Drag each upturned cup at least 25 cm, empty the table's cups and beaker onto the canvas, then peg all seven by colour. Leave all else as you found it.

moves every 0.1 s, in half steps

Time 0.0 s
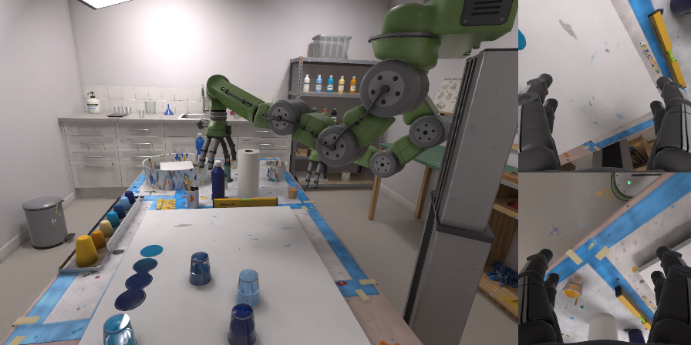C518 R567602543500600500453500412126t518426647i518574647m482574647r482426647e618565491 L465570497500600500547500588126t518574647i518426647m482426647r482574647e522522447

R501498499 L501498499t500499500i500501500m500501500r500499500
L502500490t500494500i500506500m500506500r500494500
L502504479500502500500t500488500i500512500m500512500r500488500
L502510456500504497500t500489500i500512500m500512500r500488500
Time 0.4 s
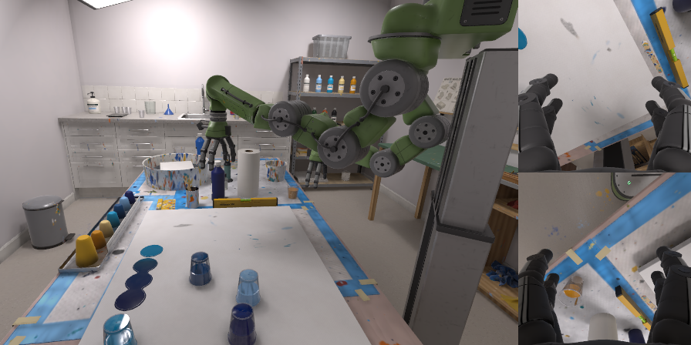C518 R567602544500600500453500412126t518426647i518574647m482574647r482426647e618565491 L465571495500600500548500588113t518565647i518435647m482435647r482565647e523523446

L502514432499508496500t500491500i500509500m500509500r500491500
L502522412497510494500t500495500e510526452
L502524401497510494500t500502501i500505501m500505501r500495501e511528448
L502526395497512491500t500491502i500522501m500522501r500478501e513522447
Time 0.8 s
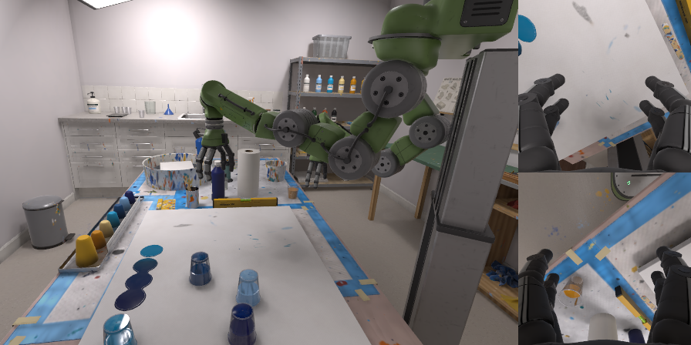C518 R567602543500600500453500412126t518426647i518574647m482574647r482426647e618565491 L466575477504600499554499584101t518560648i518443647m482443647r482557647e526528437

L502524395497512491500t500500499i500500499m500500499r500500499
L502526401496512493500t500494500i500506500m500506500r500494500
R501500499 L502524407496510493500t500503499i500489499m500489499r500511499
L503518425497508494500t500502499
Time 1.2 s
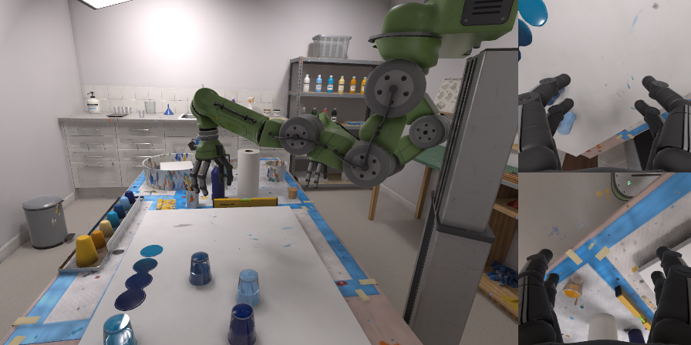C518 R567602543500600500453500412126t518426647i518574647m482574647r482426647e618565491 L466580457509600497560497580093t518556648i518447647m482447647r482553647e529530426

L504512449
L502506473499504499500
L502502490
hold
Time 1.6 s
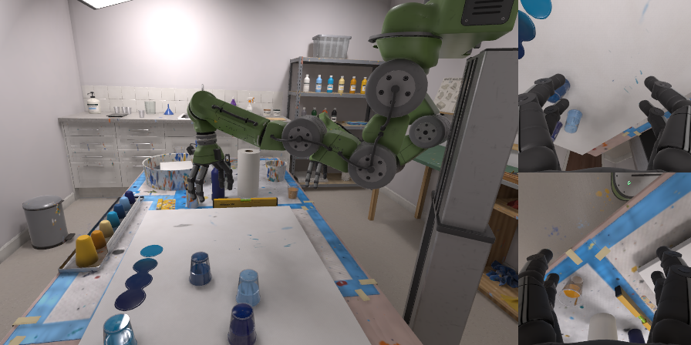C518 R567602543500600500453500412126t518426647i518574647m482574647r482426647e618565491 L466582452510599496562497578100t518558646i518442647m482442647r482558647e530531423

hold
hold
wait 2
L503496497
hold
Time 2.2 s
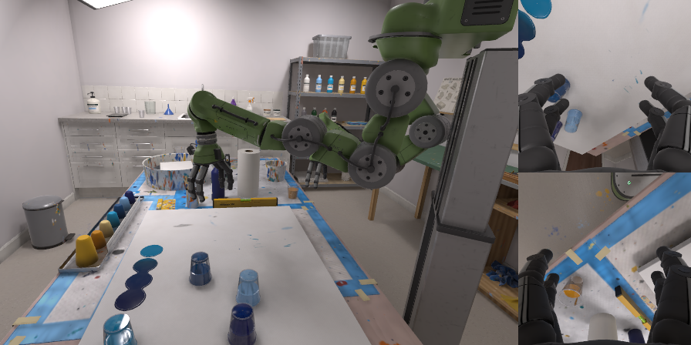C518 R567602543500600500453500412126t518426647i518574647m482574647r482426647e618565491 L466581452510599496562497578100t518558646i518442647m482442647r482558647e530531423

L503498497
hold
hold
L502500496499490501500t500495501i500502500m500502500r500498500
L502502493499480501500t500489501i500508500m500508500r500492500
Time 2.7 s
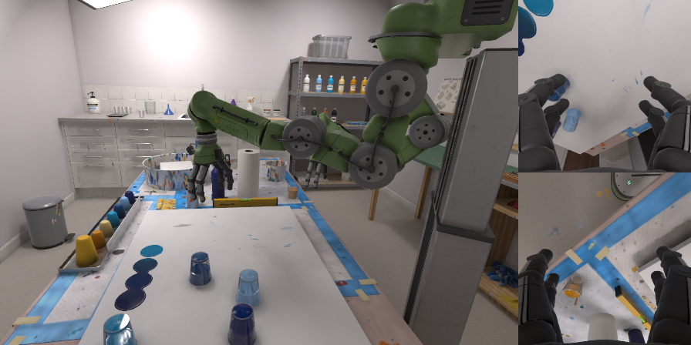C518 R567602543500600500453500412126t518426647i518574647m482574647r482426647e618565491 L466582452509599496558498581096t518555647i518443647m482443647r482557647e530531423

L503504486499464501500t500487500i500511500m500511500r500489500
L500506480497450503500t500492500i500511500m500511500r500489500
L502510476497438503500i500511500m500511500r500489500
L502510476498434504500t500498500i500504500m500504500r500496500
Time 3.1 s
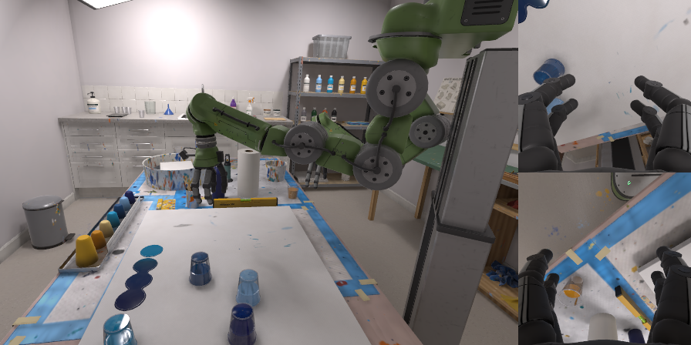C518 R567602543500600500453500412126t518426647i518574647m482574647r482426647e618565491 L466583448509600498525500597073t518545647i518456647m482456647r482544647e531534421

L502510476497434506500t500496500i500505500m500505500r500495500
L502508476496436504500t500499500i500501500m500501500r500499500
L502510476497436503500t500497499i500513498m500513498r500487498
L502510476498434504500i500502500m500502500r500498500
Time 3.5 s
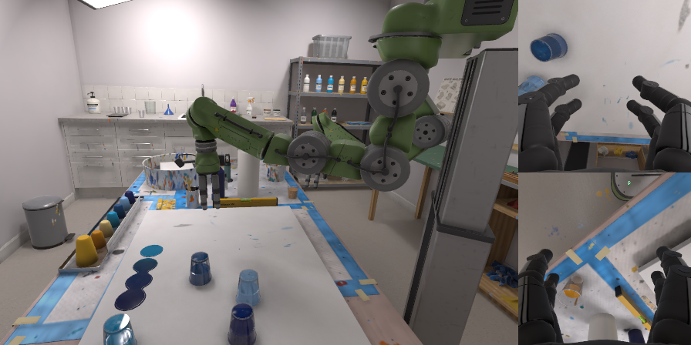C518 R567602543500600500453500412126t518426647i518574647m482574647r482426647e618565491 L466585443506600500479502598062t518542647i518463646m482463646r482537646e533540418

L502510476497434506500t500494499i500508499m500508499r500492499e509518489
L502510476496434504500t500498500i500497500m500497500r500503500e510512490
L502508476497434503500e507512490
L502510476497434503500e507516490
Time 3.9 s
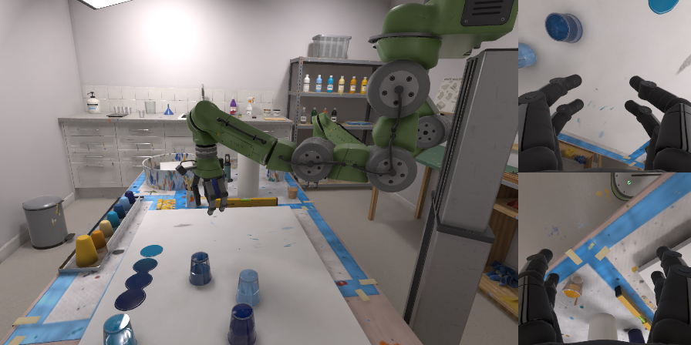C518 R567602543500600500453500412126t518426647i518574647m482574647r482426647e618565491 L466588439504600500436503577060t518539646i518463646m482463646r482537646e535544416

L502510476497434503500e509512492
L501510477497434506500
L501508477497434506500
L502510476498434504500
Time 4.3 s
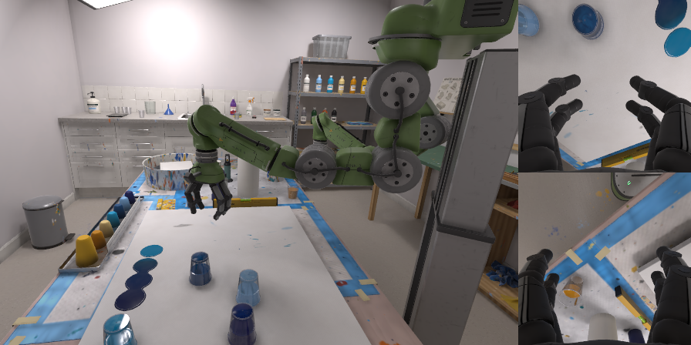C518 R567602543500600500453500412126t518426647i518574647m482574647r482426647e618565491 L466590434501600499408501539061t518539646i518462646m482462646r482538646e537547414

L502510476500434503500
L502510476500434503500
L502508476500434503500e506510492
L502510476500434503500e507508490
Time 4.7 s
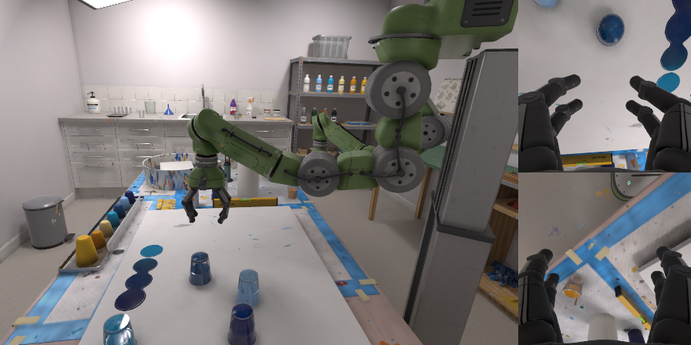C518 R567602543500600500453500412126t518426647i518574647m482574647r482426647e618565491 L466592429499600499400499493061t518539646i518462646m482462646r482538646e538552412

L502510476503434503500
L502510476503434503500
L502508476503434503500
L501510477501434504500
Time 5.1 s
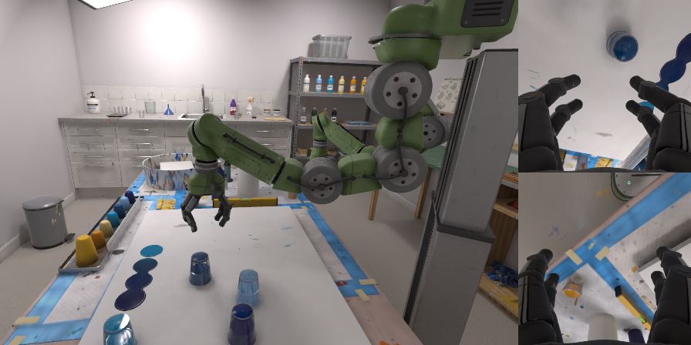C518 R567602543500600500453500412126t518426647i518574647m482574647r482426647e618565491 L466594425497600500412498453061t518539646i518462646m482462646r482538646e540555410

L501510477501434504500
L502510476503434503500
L502510476504434504500
L502510476504434504500
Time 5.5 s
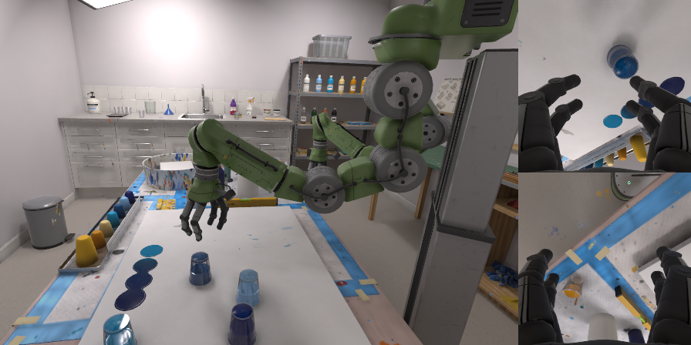C518 R567602543500600500453500412126t518426647i518574647m482574647r482426647e618565491 L466597420494600500448497415061t518539646i518462646m482462646r482538646e541561409

L502508476503434503500
L501508477503436503500
L501510477501436504500
L502510476501434504500
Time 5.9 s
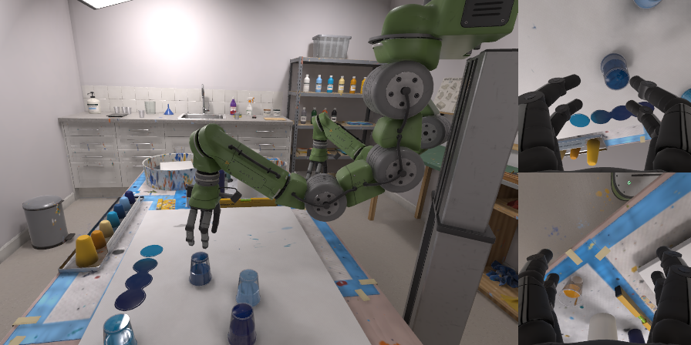C518 R567602543500600500453500412126t518426647i518574647m482574647r482426647e618565491 L466599415491600499492498400061t518539646i518462646m482462646r482538646e542565407

L503508477503436503500
L500508480503442503500
L500506486503456503500
L502504490501470501500
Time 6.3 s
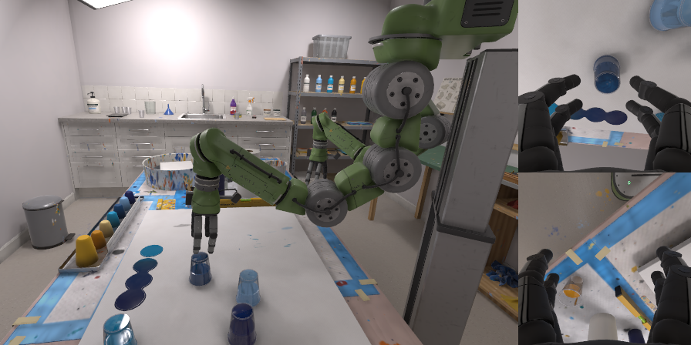C518 R567602543500600500453500412126t518426647i518574647m482574647r482426647e618565491 L465600411490599497529500404061t518539646i518462646m482462646r482538646e542568407

L503500494
hold
L501498499
hold
L501500499t500497500i500503500m500503500r500497500
L501506499t500495500i500505500m500505500r500495500
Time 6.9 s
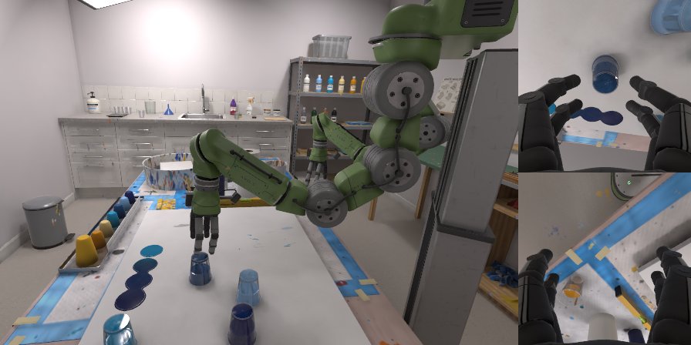C518 R567602543500600500453500412126t518426647i518574647m482574647r482426647e618565491 L466601411490599497532500405060t518539646i518462646m482462646r482538646e542569406

L500516500
L500532500t500496500i500506500m500506500r500494500
L500544500t500488498i500517497m500517497r500483497
L500552497t500497500i500505500m500505500r500495500
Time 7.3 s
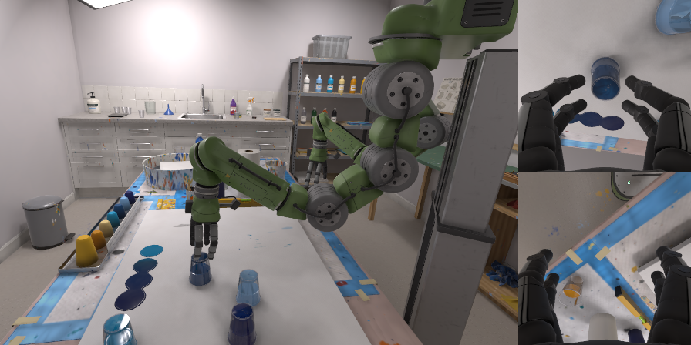C518 R567602543500600500453500412126t518426647i518574647m482574647r482426647e618565491 L465607411491600497532500405044t518531646i518471646m482471646r482529646e543572406

L500552497500500503500t500502501i500496501m500496501r500504501
L501540499t500506501
L501524499
L500508500
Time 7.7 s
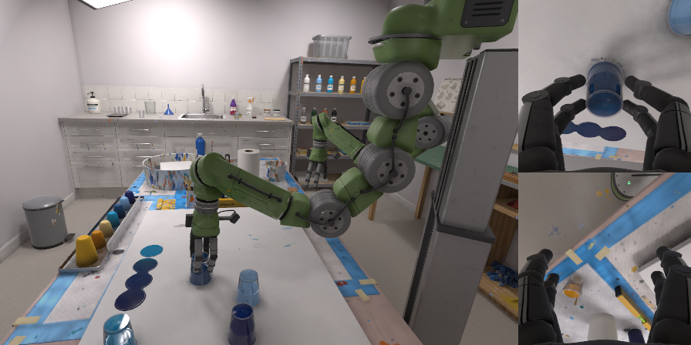C518 R567602543500600500453500412126t518426647i518574647m482574647r482426647e618565491 L465615410490599497532500405049t518533647i518468647m482468647r482532647e545575406

L503504500
hold
hold
hold
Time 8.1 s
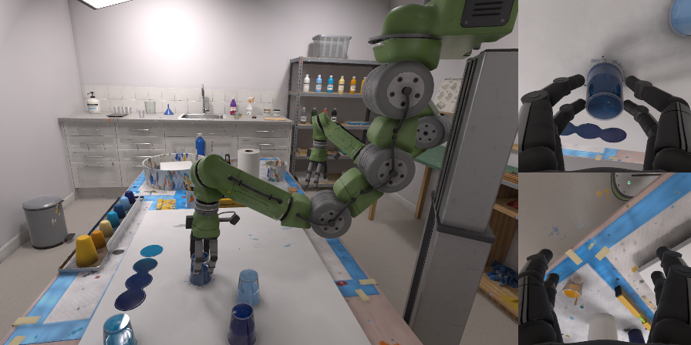C518 R567602543500600500453500412126t518426647i518574647m482574647r482426647e618565491 L465616410490599497532500405050t518533646i518467647m482467647r482533647e545576406

Lt500497500i500503500m500503500r500497500
Lt500495500i500505500m500505500r500495500
Li500505500m500505500r500495500
Lt500495500i500505500m500505500r500495500
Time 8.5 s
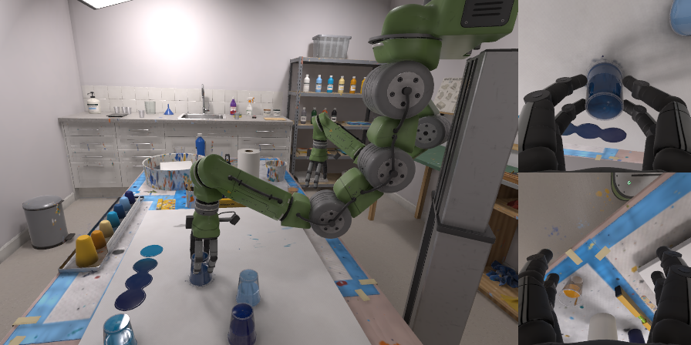C518 R567602543500600500453500412126t518426647i518574647m482574647r482426647e618565491 L465616410490599497532500405042t518529647i518471647m482471647r482529647e545576406

Lt500495500i500505500m500505500r500495500
Lt500495500i500505500m500501500r500499500
Lt500495500i500505500
Lt500495500i500505500
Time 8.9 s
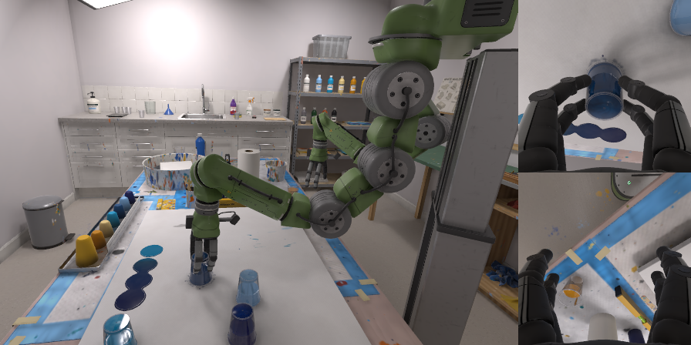C518 R567602543500600500453500412126t518426647i518574647m482574647r482426647e618565491 L465616410490599497532500405032t518524647i518476647m482472647r482528647e545576406

Lt500499499i500502499m500503499r500497499
Lt500496499i500507498m500509498r500491498
Lt500494498i500510497m500512497r500488497
L500498508499502499500r500489497
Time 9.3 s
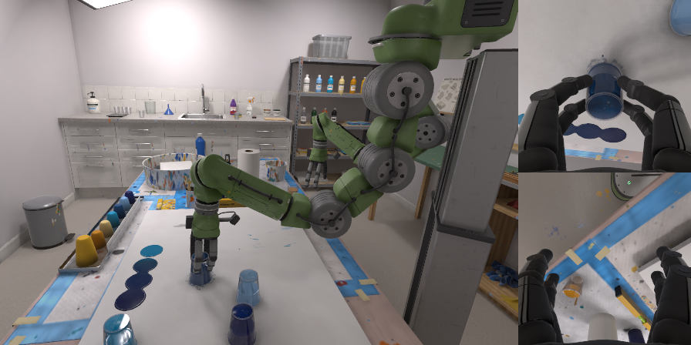C518 R567602543500600500453500412126t518426647i518574647m482574647r482426647e618565491 L465616410490599497532500405029t518523646i518477646m482473647r482527647e545576406

L497498520497506497500
L493498537497510497500
L490498554499512499500
L487498565499514499500t500494498i500509497
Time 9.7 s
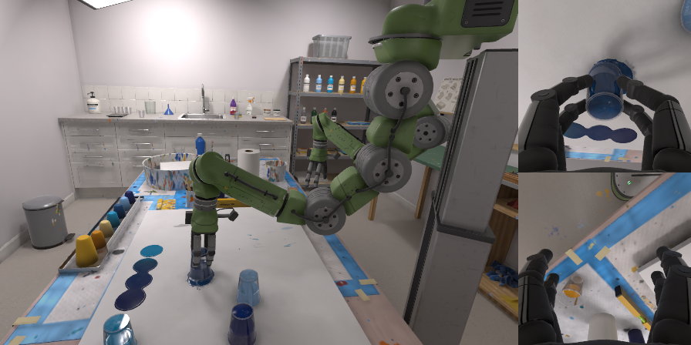C518 R567602543500600500453500412126t518426647i518574647m482574647r482426647e618565491 L463616417491600496526498404028t519522646i518478646m482474646r482526646e542574408

L486498572500516500500m500511497r500489497
L484498576500518500500
L485498577501518499500t500494498i500509497
L485498577501518499500m500511497r500488497
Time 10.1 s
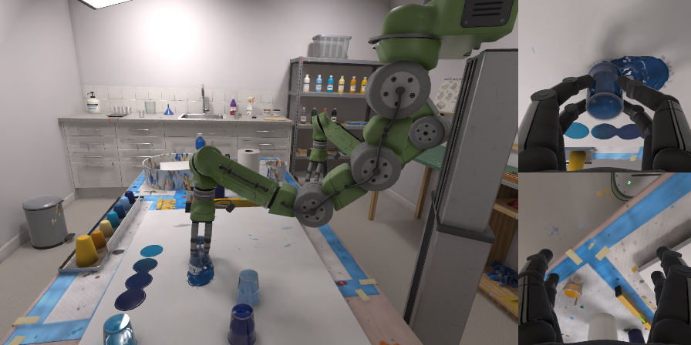C518 R567602543500600500453500412126t518426647i518574647m482574647r482426647e618565491 L460616433492600496515497401028t519522646i518478646m482474646r482526646e537572414

L487498576501518501500i500510497m500512497
L486498575501516501500t500493498
L485498577503516500500r500487497
L484496576501516501500
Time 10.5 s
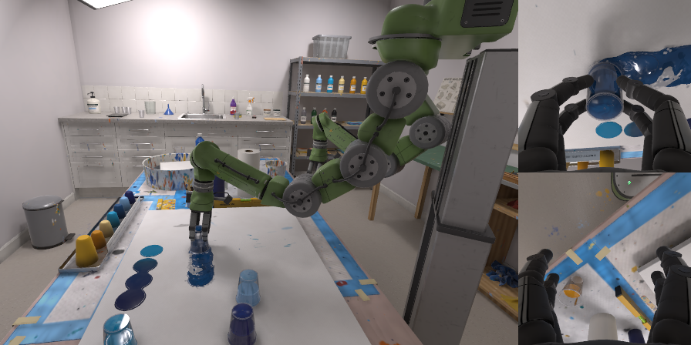C518 R567602543500600500453500412126t518426647i518574647m482574647r482426647e618565491 L456616449492600497503498400027t519522646i518478646m482474646r482526646e531569421

L484498576500514500500i500511496m500513496r500486496
L484498576500514500500
L487496576503512500500
L486496575501512501500t500492498m500513497
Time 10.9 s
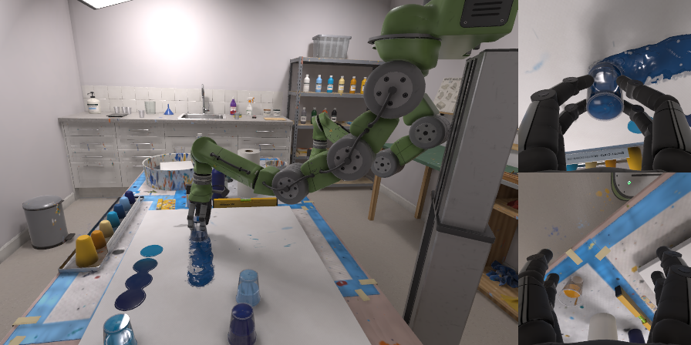C518 R567602543500600500453500412126t518426647i518574647m482574647r482426647e618565491 L453616465492600498493497400027t519522646i518479646m482474646r482526646e525564429

L486498575501514501500
L486498572501514501500
L487498565503512500500
L490496548503508500500
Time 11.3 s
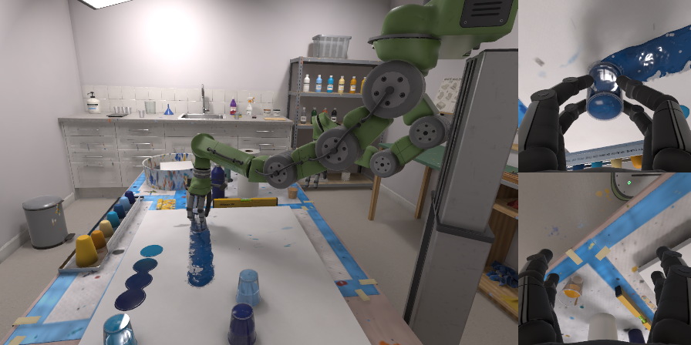C518 R567602543500600500453500412126t518426647i518574647m482574647r482426647e618565491 L450616478492600499485497401027t519521646i518479646m482474646r482526646e520556438

L495496530501504501500
L498498513
hold
hold
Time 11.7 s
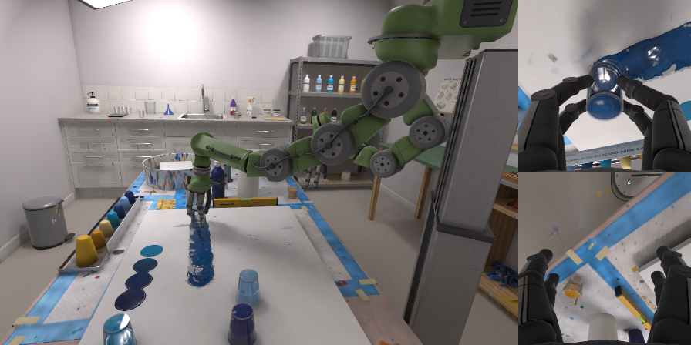C518 R567602543500600500453500412126t518426647i518574647m482574647r482426647e618565491 L449616484491600499482498402027t519521646i518479646m482474646r482526646e518553441

L501498499500502500500
L501498499
hold
hold
